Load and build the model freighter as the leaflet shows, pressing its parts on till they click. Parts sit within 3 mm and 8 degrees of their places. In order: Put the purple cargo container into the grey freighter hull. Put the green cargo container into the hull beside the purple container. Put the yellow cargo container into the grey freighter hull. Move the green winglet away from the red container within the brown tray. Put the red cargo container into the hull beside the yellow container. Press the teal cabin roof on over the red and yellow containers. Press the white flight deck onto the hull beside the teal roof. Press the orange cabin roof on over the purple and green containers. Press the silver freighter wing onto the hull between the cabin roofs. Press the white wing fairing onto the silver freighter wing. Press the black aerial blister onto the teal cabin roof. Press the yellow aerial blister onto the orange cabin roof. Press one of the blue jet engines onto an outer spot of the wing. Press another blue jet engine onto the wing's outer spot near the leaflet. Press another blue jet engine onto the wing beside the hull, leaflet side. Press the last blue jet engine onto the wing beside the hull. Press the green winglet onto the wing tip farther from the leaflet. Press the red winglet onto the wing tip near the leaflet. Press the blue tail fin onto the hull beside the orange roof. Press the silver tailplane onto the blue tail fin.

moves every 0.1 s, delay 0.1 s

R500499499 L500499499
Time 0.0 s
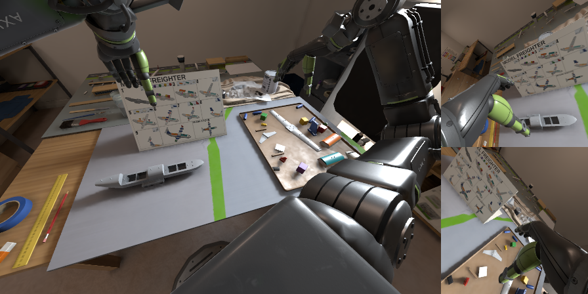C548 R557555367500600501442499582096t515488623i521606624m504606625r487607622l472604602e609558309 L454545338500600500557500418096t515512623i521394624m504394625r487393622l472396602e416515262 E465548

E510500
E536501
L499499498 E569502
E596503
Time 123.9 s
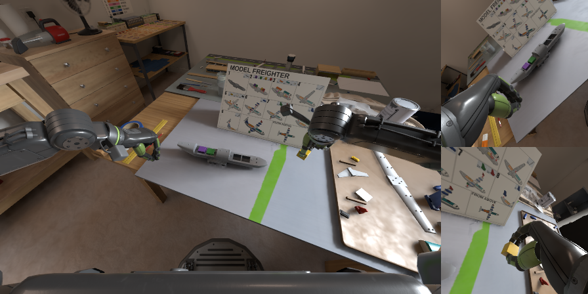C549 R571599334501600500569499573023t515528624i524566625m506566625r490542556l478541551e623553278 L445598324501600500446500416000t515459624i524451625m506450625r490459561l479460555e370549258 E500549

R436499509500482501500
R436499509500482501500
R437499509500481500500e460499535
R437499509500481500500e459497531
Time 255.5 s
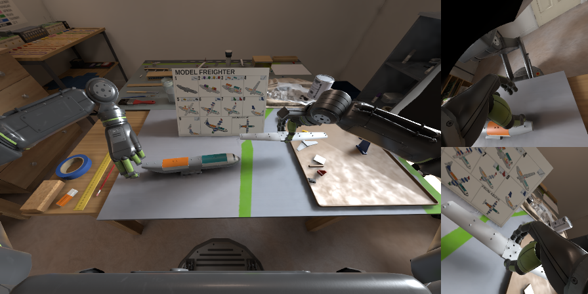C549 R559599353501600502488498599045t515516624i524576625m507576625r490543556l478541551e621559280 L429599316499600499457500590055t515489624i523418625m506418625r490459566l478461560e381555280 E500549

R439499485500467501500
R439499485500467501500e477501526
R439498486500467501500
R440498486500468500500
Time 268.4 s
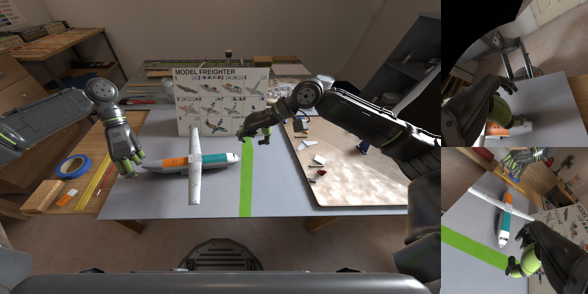C549 R532595339499600500403499523024t516520608i516575612m506543572r490540564l479539557e613561290 L429599316499600499457500590055t515489624i523418625m506418625r490459566l478461560e381555280 E500549

R564499504500512500500e527493462
R565499504500511500500t500498499e522491465
R565499504500511499500
R564500504500512499500
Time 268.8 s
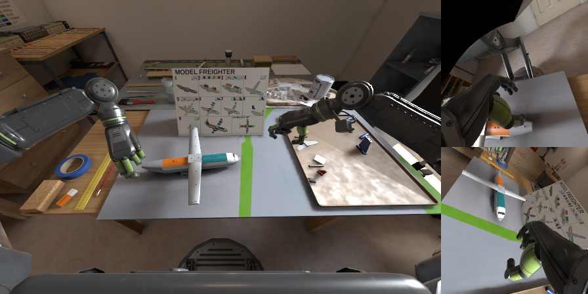C549 R560595341499600500408499540031t516515608i516579609m506543574r490540566l478539559e626559273 L429599316499600499457500590055t515489624i523418625m506418625r490459566l478461559e381555280 E500549

R564499504500512500500
R563501503500512500500
R560506503499511499500
R549514503500509499500
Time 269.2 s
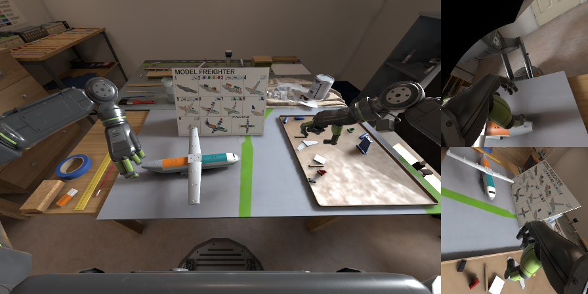C549 R589596343499600500417499556032t516515608i516579609m506543574r490540566l478539559e631557261 L429599316499600499457500590055t515489624i523418625m506418625r490459566l478461559e381555280 E500549

R535524502500507499500
R521531500500504499500
R509531500
R502528499
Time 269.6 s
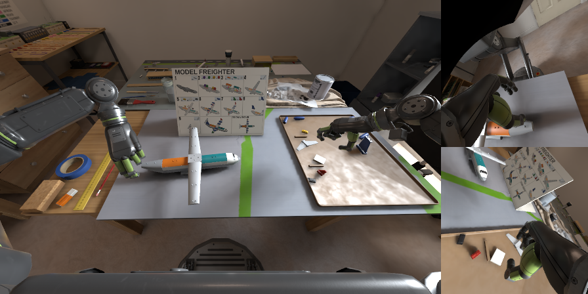C549 R605606344500600500423500564032t516515608i516579609m506543574r490540566l478539559e632558257 L429599316499600499457500590055t515489624i523418625m506418625r490459566l478461560e380555280 E500549

R499523499
R499515499
R499506499
R500500499500501500500
